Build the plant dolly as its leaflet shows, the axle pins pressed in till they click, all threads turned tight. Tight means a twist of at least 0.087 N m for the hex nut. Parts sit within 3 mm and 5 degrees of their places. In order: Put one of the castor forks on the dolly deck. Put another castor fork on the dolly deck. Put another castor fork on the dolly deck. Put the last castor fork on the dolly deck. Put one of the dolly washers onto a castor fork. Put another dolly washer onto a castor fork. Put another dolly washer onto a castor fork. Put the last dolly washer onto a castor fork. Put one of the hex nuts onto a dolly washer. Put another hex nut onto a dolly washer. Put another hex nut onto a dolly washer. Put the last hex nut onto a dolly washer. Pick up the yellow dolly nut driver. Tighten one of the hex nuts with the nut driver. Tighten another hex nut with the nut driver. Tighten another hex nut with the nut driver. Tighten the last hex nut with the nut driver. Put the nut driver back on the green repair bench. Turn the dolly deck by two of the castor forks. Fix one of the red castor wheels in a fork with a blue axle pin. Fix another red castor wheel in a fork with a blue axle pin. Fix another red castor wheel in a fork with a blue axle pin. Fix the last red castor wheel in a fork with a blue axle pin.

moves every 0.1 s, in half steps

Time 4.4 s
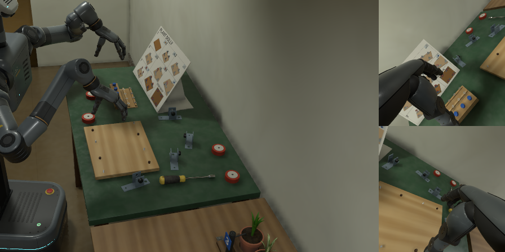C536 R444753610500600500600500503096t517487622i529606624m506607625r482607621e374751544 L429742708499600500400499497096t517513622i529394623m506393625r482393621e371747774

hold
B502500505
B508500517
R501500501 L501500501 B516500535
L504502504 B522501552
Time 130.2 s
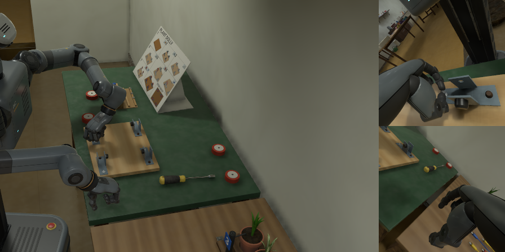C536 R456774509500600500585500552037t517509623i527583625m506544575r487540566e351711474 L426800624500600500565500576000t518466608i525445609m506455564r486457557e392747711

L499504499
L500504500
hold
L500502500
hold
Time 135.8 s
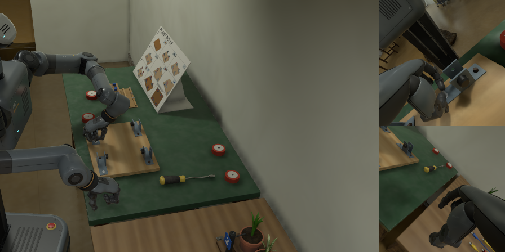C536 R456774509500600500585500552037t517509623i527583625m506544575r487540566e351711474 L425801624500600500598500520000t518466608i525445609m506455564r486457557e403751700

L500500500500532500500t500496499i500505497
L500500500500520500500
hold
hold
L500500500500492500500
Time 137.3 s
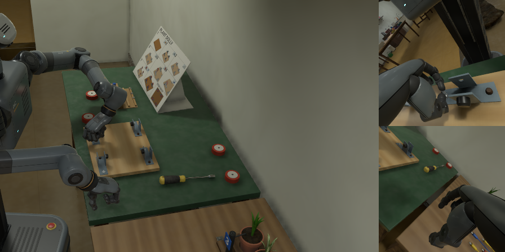C536 R456774509500600500585500552037t517509623i527583625m506544575r487540566e351711474 L425800624500600500571500570000t517466608i525446608m506455564r486457557e394750710

L500500500500482500500
hold
hold
L500500500
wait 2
L500502500
hold
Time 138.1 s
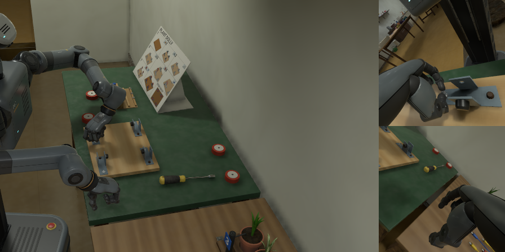C536 R456774509500600500585500552037t517509623i527583625m506544575r487540566e351711474 L425800623500600500566500576000t517466608i525446608m506455564r486457557e392749711

L500504503
hold
hold
L500502500
hold
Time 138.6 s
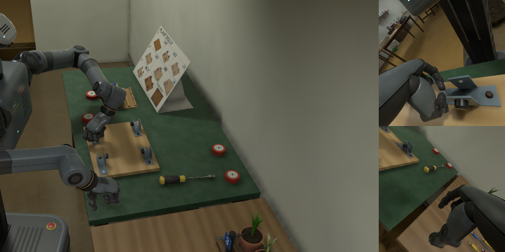C536 R456774509500600500585500552037t517509623i527583625m506544575r487540566e351711474 L425800624500600500566500575000t517466608i525446609m506455564r486457557e392749711

hold
L500502500500514500500
L500502500500528500500
L499500499500534500500
L497500500500534500500
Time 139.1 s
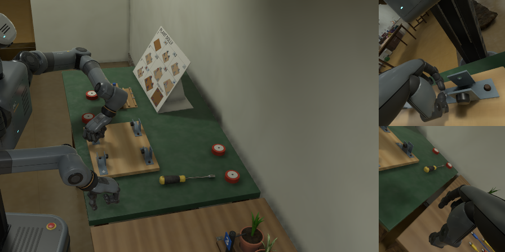C536 R456774509500600500585500552037t517509623i527583625m506544575r487540566e351711474 L425801624500600500575500566000t517466608i525446609m506455564r486457557e396750708

L497502500500536500500
L497502500501536501500
L499500499501534501500
L499500499500534500500
L499502501500534500500
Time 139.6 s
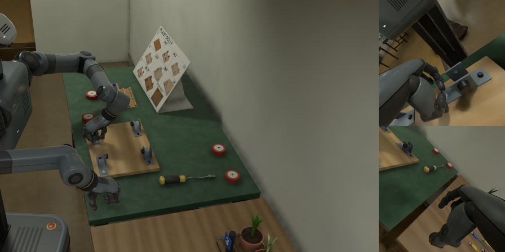C536 R456774509500600500585500552037t517509623i527583625m506544575r487540566e351711474 L425800624500600500593500536000t517466608i525446609m506455564r486457557e401751703

L499500501500536500500
L499500501500536500500
L500502500500532500500
L500502500501520501500
hold
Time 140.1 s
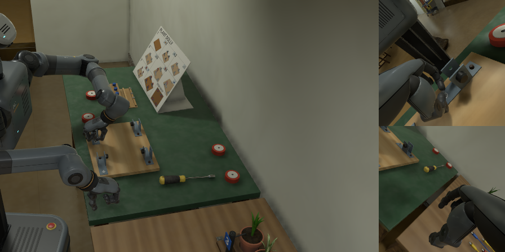C536 R456774509500600500585500552037t517509623i527583625m506544575r487540566e351711474 L425801624500600499600500508000t517466608i525446609m506455564r486457557e405752698

hold
L500498500500492500500
L500498500500482500500
L500498500500472500500
L500498500499464499500
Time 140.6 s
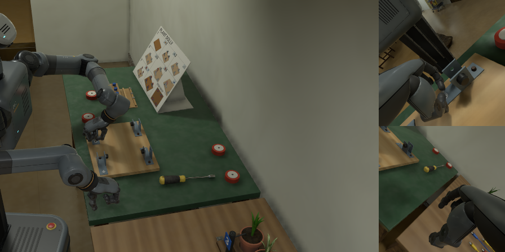C536 R456774509500600500585500552037t517509623i527583625m506544575r487540566e351711474 L425800624500600500599500516000t517466608i525446609m506455564r486457557e404752699

L501498499499456499500
L503498500500452500500
L501498501500452500500
L500500500500452500500
L501500499500456500500
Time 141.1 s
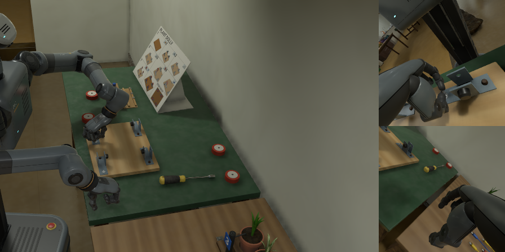C536 R456774509500600500585500552037t517509623i527583625m506544575r487540566e351711474 L425800624500600500581500559000t517466608i525446609m506455564r486457557e397751707

L501498499499462499500
L500498500499472499500e479486521
L500498500499482501500
L500500500499492501500
hold
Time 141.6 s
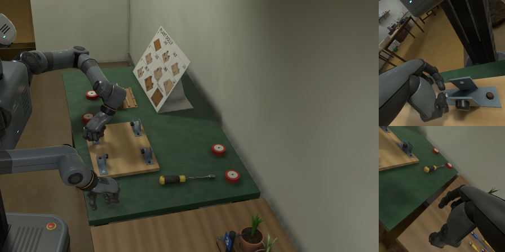C536 R456774509500600500585500552037t517509623i527583625m506544575r487540566e351712474 L425800624500600500565500576000t517466608i525446609m506455564r486457557e392749711

hold
hold
L500502500
L503504503
L503504503
L500504503
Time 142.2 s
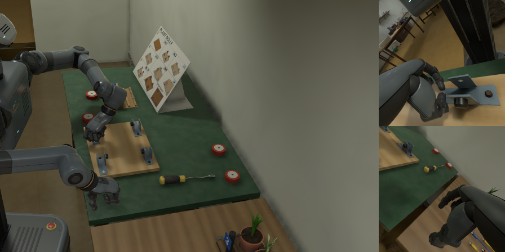C536 R456774509500600500585500552037t517509623i527583625m506544575r487540566e351712474 L426800624500600500566500576000t517466608i525446609m506455564r486457557e392750711

hold
L500502500
L500502500
L500502500
L500502500500506500500
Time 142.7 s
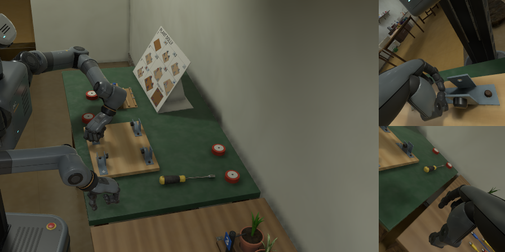C536 R456774509500600500585500552037t517509623i527583625m506544575r487540566e351712474 L426801624500600500566500576000t518463607i524448607m506455564r486457557e392750711

L500502500501520499500t500497499i500503499
L499500501501532499500t500498500
L500500500500494500500
Lt500497499i500502499
Li500503499
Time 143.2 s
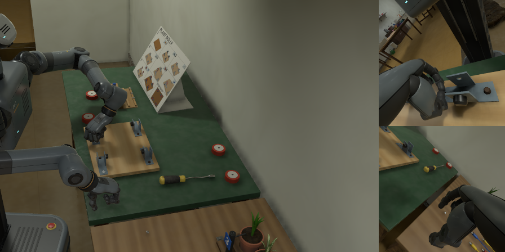C536 R456774509500600500585500552037t517509623i527583625m506544575r487540566e351712474 L426801624500600500568500573000t518461607i524450607m506455564r486457557e393750710

hold
hold
Lt500499500i500501500
Lm500501502r500501502
Lt500501500i500499500m500501503
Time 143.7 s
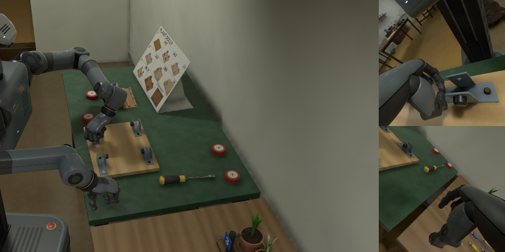C536 R456774509500600500585500552037t517509623i527583625m506544575r487540566e351712474 L426801624500600500568500573000t517462607i524450608m506456565r486457558e393750711

Lt500504500i500493501m500501505r500502505
Lt500508501i501488501m500501507r500502507
Lt500508501i501489501m500500507r500502507
Lm500500505
Li500497500r500500502
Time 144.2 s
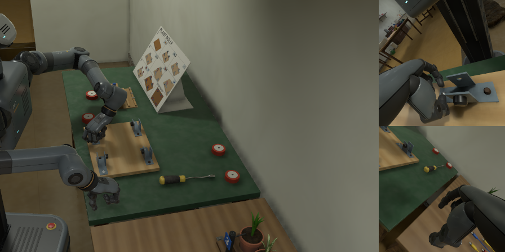C536 R456774509500600500585500552037t517509623i527583625m506544575r487540566e351712474 L426801624500600500568500573007t517471608i525437609m506457574r487460566e393750711

hold
hold
L500488500
L500472500
L500454500
L500440500
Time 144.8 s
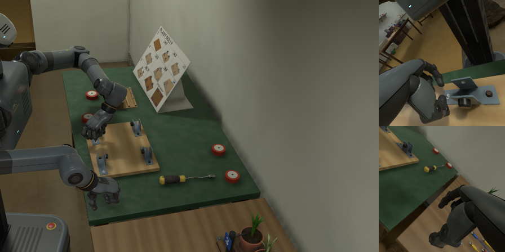C536 R456774509500600500585500552037t517509623i527583625m506544575r487540566e351712474 L426796624500600500568500573008t517471608i525436609m506457574r487460567e393748711

L500442500
L500456500
L500474500499500501500
L500490500
hold
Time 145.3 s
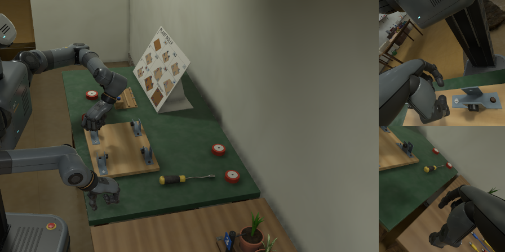C536 R456774509500600500585500552037t517509623i527583625m506544575r487540566e351712474 L426786624500600499568500573008t517471608i525436609m506457574r487460567e394745711

L500500500
hold
Rt500499500i500502500
Rt500494501i501507501
Rt500486500i502515500
Rt500482499i502518499
Rt500484498i501514498
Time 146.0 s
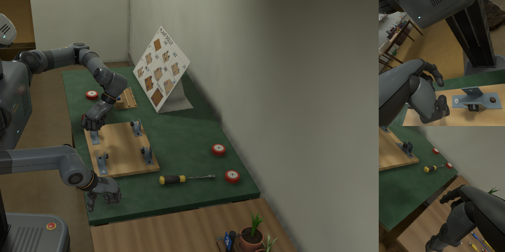C536 R456774509500600500585500552063t517493623i529602625m506544575r487540566e351712474 L426786624500600499568501573008t517471608i525436609m506457574r487460567e394745711

hold
hold
hold
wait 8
R511508489500498500500t500511502i500495501
R526520475500496500500t500516501i499490501
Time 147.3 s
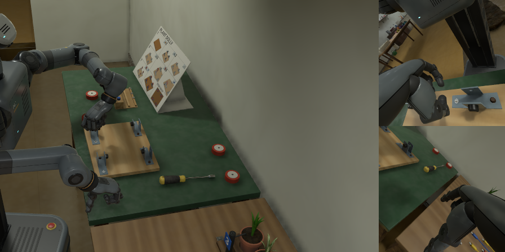C536 R456774509500600500585500552070t517487622i529605624m506544575r487540566e352711474 L426786624500600499568501573008t517471608i525436609m506457574r487460567e394745711

R543534458500494500500t500516497i499489501
R556544445500492500500t500512492i499488496
R564548437500490500500t500512485i499489491
R568550433500488500500t500511488i499488486
R570552431500488500500t500510492i499489488
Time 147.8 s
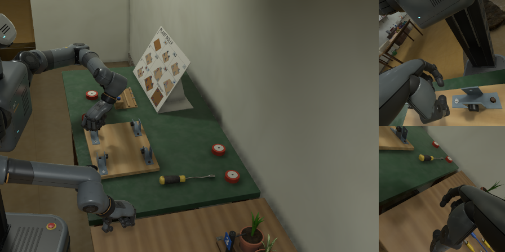C536 R472786493499600500580500560032t517514610i527582616m506544575r487540566e370710476 L426786624500600499568500573008t517471608i525436609m506457574r487460567e394745711

R570552431499490499500t500510497i499489493
R566548435499490499500t500511499i499490497
R558540442499492499500t500503500i499495499
R541530456499494499500i499495500
R527520470499496499500t500498500i500495500e537540514
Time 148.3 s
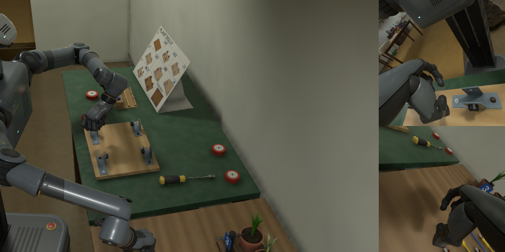C536 R487798479499600500575500566015t517525607i526569609m506544575r487540566e393719483 L426786624500600499568500573008t517471608i525436609m506457574r487460567e394745711

R514508483t500501500
Rt500503500i500498500
hold
Rt501503499i500496499m500500499
Rt500501500i500500501m500500501
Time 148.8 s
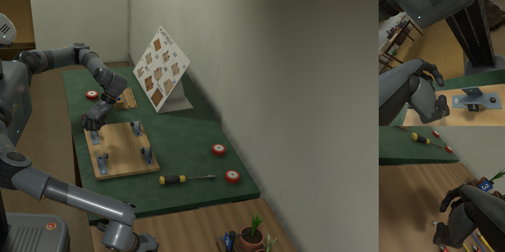C536 R490800476500600500574500567010t518527607i525563608m506544574r487540566e396723484 L426786624500600499568501573008t517471608i525436609m506457574r487460567e394745711

Rt500502499i500498499m500500499
R499502499499496496500t499501500i500502500m500500501
R500508500496488493500
R500512500494480489500t500500501e494520494
R501516499492472483500e493524493
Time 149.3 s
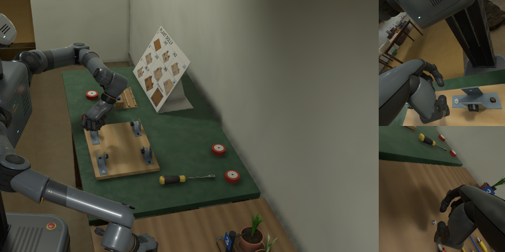C536 R490802475507600497566498575009t517528607i526565608m506544575r487540566e395724483 L426786624500600499568501573008t517471608i525436609m506457574r487460567e394745711

R500518497492470483500
R500514500494476486500
R500508500496486490500
Re497510494
hold
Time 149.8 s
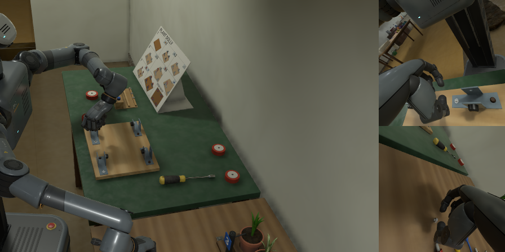C536 R490804475517598494554496584009t517528608i526565608m506544575r487540566e394728483 L426786624500600499568501573008t517471608i525436609m506457574r487460567e394745711

hold
hold
R500502500
R499506499
R499510499
R499512499
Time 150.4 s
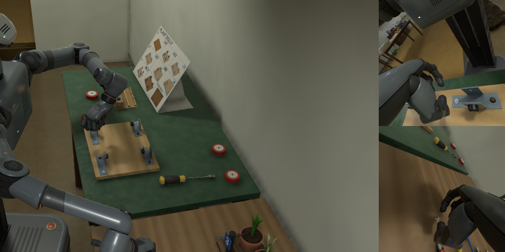C536 R490805475517598494554496584009t517528608i526565608m506544575r487540566e394729482 L426786624500600499568501573008t517471608i525436609m506457574r487460567e394745711

R500512500
R500510500
R499508501
R499508501
R501508501
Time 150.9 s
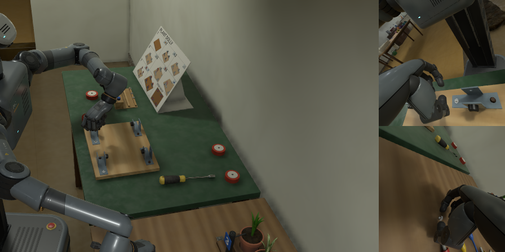C536 R490808475517598494554496584009t517528608i526565608m506544575r487540566e394731483 L426786624500600499568501573008t517471608i525436609m506457574r487460567e394745711

R503506500
R504504501
R504504501
R504504501
R504504501
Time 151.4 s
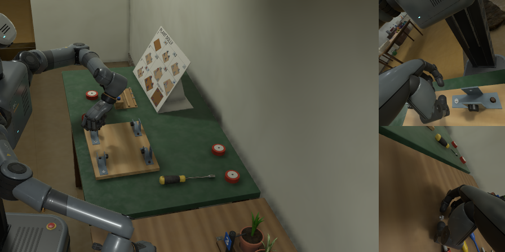C536 R491809475517598494554496584009t517528608i526565608m506544575r487540566e396732484 L426786624500600499568501573008t517471608i525436609m506457574r487460567e394745711

R504504501
R503504500
R499500499
Rt500499500
hold
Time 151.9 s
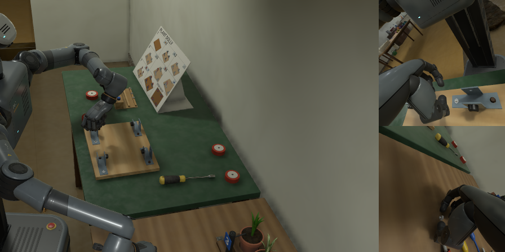C536 R491810475517598494554496584009t517528607i526565608m506544575r487540566e396732484 L426786624500600499568501573008t517471608i525436609m506457574r487460567e394745711

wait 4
R500500500
hold
hold
Rt500505500i500496500
hold
Ri500496500
Ri500496500
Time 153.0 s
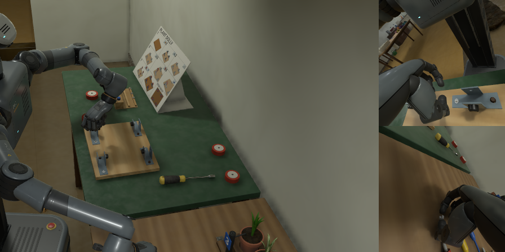C536 R491810475517598494554496584003t517533607i525560609m506544575r487540566e396732484 L426786624500600499568501573008t517471608i525436609m506457574r487460567e394745711

Ri500496500
Rt500502500i500496500
Rt500503500i500496500
Rt500504500i500498500
R500502500t500500499i500499499m500500499
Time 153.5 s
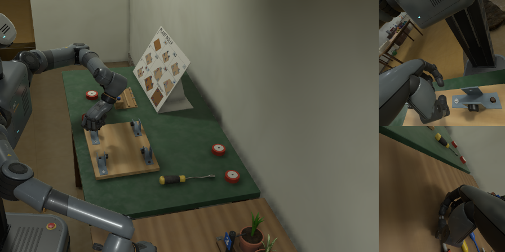C536 R491810475517598494554496584000t517535608i525556609m506544575r487540566e396732484 L426786624500600499568501573008t517471608i525436609m506457574r487460567e394745711

Rt501502498i500497498m500500497r500500497
hold
Rt501503499i500496499m500500497r500500497
Rm500500497r500500497
Ri500497499m500500497r500500497
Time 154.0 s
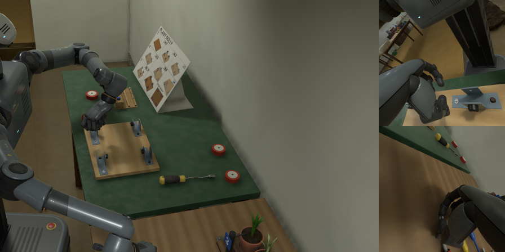C536 R491810475517598494554496584000t517534607i525555609m506544571r487540562e396732484 L426786624500600499568501573008t517471608i525436609m506457574r487460567e394745711

Rm500500497r500500497
Rm500500497r500501498
hold
Rm500500497r500501499
hold
R500498500
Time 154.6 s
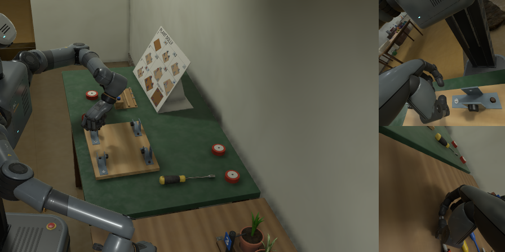C536 R491810475517598494554496584000t517534607i525555608m506544565r487541559e396732484 L426786624500600499568501573008t517471608i525436609m506457574r487460567e394745711

R500494500
R500484500
R500470500
R500460500
R499460501
